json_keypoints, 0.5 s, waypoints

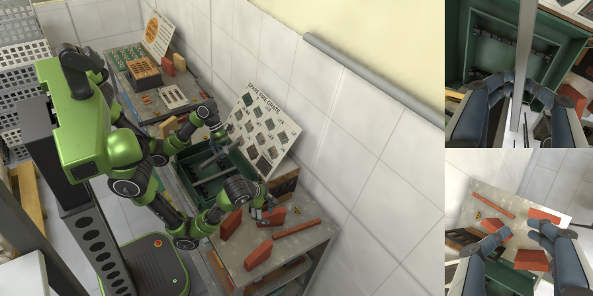R 484 -430 234, 27 -27 -92, -88 -46 -12, 27, tips 0 -22 145, 12 22 147, -12 22 147. L 497 -40 199, 4 2 -100, 24 -97 -1, 12, tips 0 16 144, 12 -13 146, -12 -13 146. Base. Camera 14 -918 1247, 35 61 -71, 87 -49 1
{"right": {"points": [451.6, -396.9, 345.0, 504.7, -419.0, 237.1, 463.1, -440.6, 231.4], "thumb": [0.0, -22.4, 145.3], "index": [11.5, 21.8, 146.8], "middle": [-11.5, 22.1, 146.6]}, "left": {"points": [492.0, -42.6, 319.0, 501.1, -55.8, 198.9, 493.3, -24.6, 199.2], "thumb": [0.0, 16.3, 143.8], "index": [11.5, -12.8, 146.5], "middle": [-11.5, -13.1, 146.0]}, "base": [0.0, 0.0, 0.000]}

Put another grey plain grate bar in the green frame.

{"right": {"points": [451.2, -396.8, 345.1, 504.2, -419.0, 237.2, 463.1, -440.4, 231.5], "thumb": [0.0, -21.8, 145.2], "index": [11.5, 22.6, 146.1], "middle": [-11.5, 22.6, 145.7]}, "left": {"points": [469.9, -121.1, 227.6, 469.8, -120.5, 107.2, 469.8, -100.5, 108.9], "thumb": [0.0, -2.4, 135.1], "index": [11.5, 3.4, 139.1], "middle": [-11.5, 2.7, 139.0]}, "base": [0.0, -0.1, 0.000]}
